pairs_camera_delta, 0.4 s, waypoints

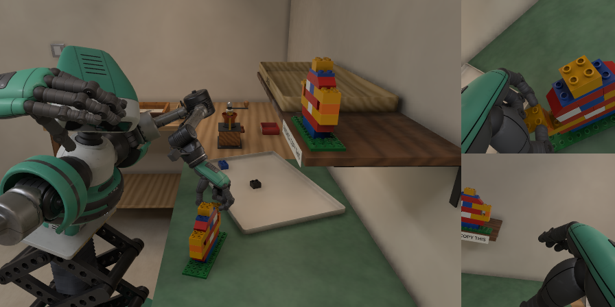R -195 -39 494, 64 54 55, 77 -43 -48, 96, tips 15 -12 123, 21 106 124, 4 106 125, -13 107 122, -28 104 102. L -46 159 986, -5 97 23, -97 -11 23, 16, tips 17 -24 106, 18 -67 108, 6 -45 64, -10 -42 57, -21 -41 52. Base. Camera 621, 1 -92 -39

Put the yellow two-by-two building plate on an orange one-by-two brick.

R: position x=+0 y=+0 z=+1 rotation rx=-0.1 ry=+0.0 rz=+0.0 index index_x=+0 index_y=+0 index_z=+0 middle middle_x=+0 middle_y=+0 middle_z=+0 ring ring_x=+0 ring_y=+0 ring_z=+0 | L: position x=+2 y=+7 z=+5 grip=-3 thumb thumb_x=+0 thumb_y=-1 thumb_z=-1 index index_x=+0 index_y=+3 index_z=-1 middle middle_x=+0 middle_y=+0 middle_z=+0 ring ring_x=-1 ring_y=+0 ring_z=-1 little little_x=+0 little_y=-1 little_z=+0 | base forward=+0 left=-1 turn_left=+0.0
